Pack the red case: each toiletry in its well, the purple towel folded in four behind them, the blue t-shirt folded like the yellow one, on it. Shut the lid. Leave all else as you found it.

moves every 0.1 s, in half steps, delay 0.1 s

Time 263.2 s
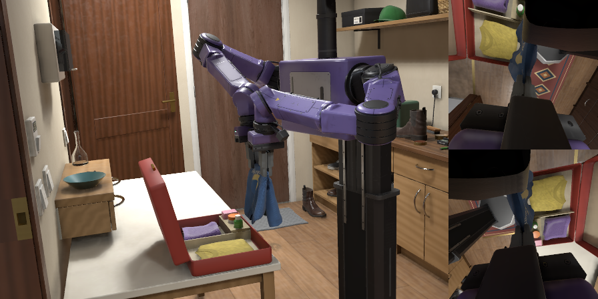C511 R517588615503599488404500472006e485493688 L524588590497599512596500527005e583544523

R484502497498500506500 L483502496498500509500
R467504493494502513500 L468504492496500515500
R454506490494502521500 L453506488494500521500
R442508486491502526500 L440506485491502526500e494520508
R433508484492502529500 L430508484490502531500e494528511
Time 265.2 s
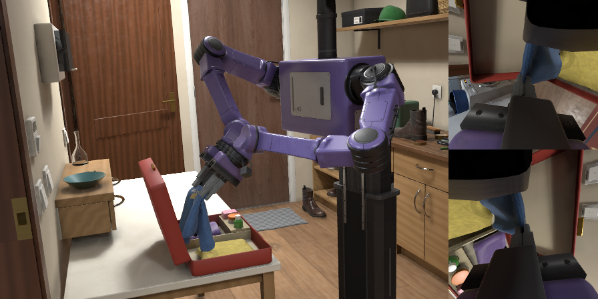C511 R469599604434569470433428483006e486499672 L475599579428569493567572518005e582562532

hold
hold
hold
hold
hold
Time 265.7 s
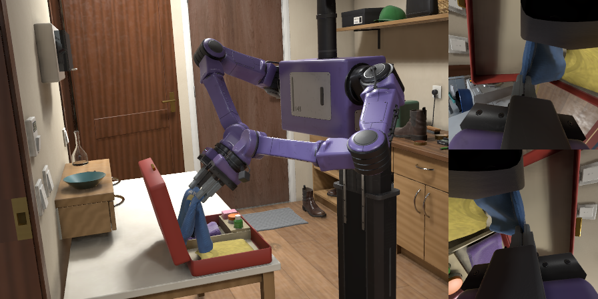C511 R467600604432566469435426483006e486499672 L474600578426566493565574517005e582563532

hold
hold
hold
hold
hold
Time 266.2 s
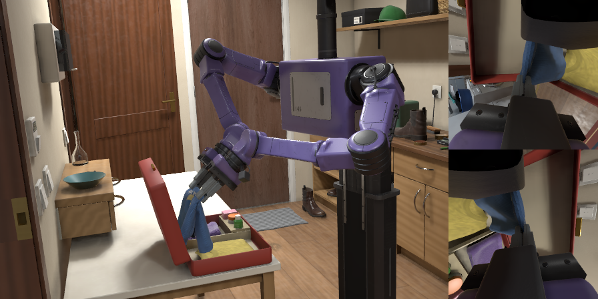C511 R467600604432567469435426483006e486499672 L474600578426566493565574517005e582563532

hold
hold
hold
hold
hold
